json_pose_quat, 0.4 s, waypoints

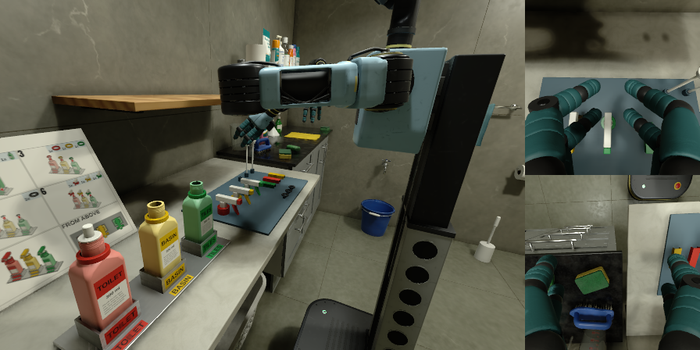R 348 -348 254, 0 0 -100, 0 100 0, 112, tips 19 -66 131, 19 66 131, -19 66 131, -19 -66 131. L 482 69 209, 66 3 -75, 4 -100 -1, 24, tips 19 20 131, 19 -20 131, -19 -20 131, -19 21 131. Base. Camera 70 795 376, 39 -86 -34, -90 -43 4
{"right": {"position": [0.348, -0.348, 0.254], "rotation": [0.001, 0.000, -1.000, 0.000], "gripper": 0.112, "thumb": [0.019, -0.066, 0.131], "index": [0.019, 0.066, 0.131], "middle": [-0.019, 0.066, 0.131], "ring": [-0.019, -0.066, 0.131]}, "left": {"position": [0.482, 0.069, 0.209], "rotation": [0.011, -0.935, -0.018, -0.355], "gripper": 0.024, "thumb": [0.019, 0.020, 0.131], "index": [0.019, -0.020, 0.131], "middle": [-0.019, -0.020, 0.131], "ring": [-0.019, 0.021, 0.131]}, "base": [0.000, 0.000, 0.000]}

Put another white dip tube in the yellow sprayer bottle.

{"left": {"position": [0.501, -0.045, 0.199], "rotation": [0.005, -0.937, -0.014, -0.350]}}
